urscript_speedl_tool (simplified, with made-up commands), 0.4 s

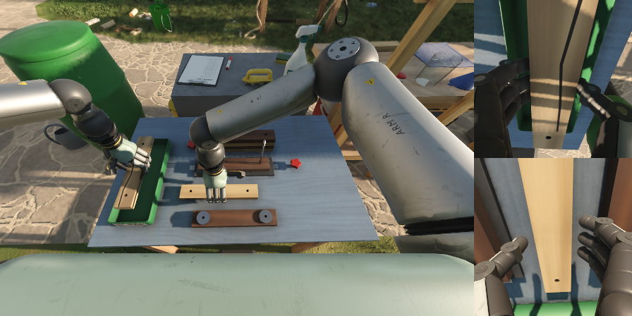R -69 609 272, 0 100 0, 1 0 -100, 64, tips 0 -42 145, 23 40 147, 0 40 147, -23 40 147. L -375 561 333, 0 100 0, -100 0 -4, 50, tips 0 35 144, 23 -32 146, 0 -32 146, -23 -32 146. Base. Head 0 56. Camera 657, 0 83 56, 100 0 0

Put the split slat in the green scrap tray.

right: speedl(in_tool([0.000, 0.000, 0.000, 0.00, 0.00, 0.00]), a=5)
right: rq_move(126)
right: set_thumb([0.000, 0.000, 0.000])
right: set_index([0.000, 0.000, 0.000])
right: set_middle([0.000, 0.000, 0.000])
right: set_ring([0.000, 0.000, 0.000])
left: speedl(in_tool([0.004, 0.000, 0.152, 0.00, 0.00, 0.00]), a=5)
left: rq_move(185)
left: set_thumb([0.000, 0.022, 0.011])
left: set_index([0.000, -0.012, 0.002])
left: set_middle([0.000, -0.012, 0.005])
left: set_ring([0.000, -0.012, 0.005])
set_base([0.000, 0.000, 0.000])
set_head([0.00, 0.00])
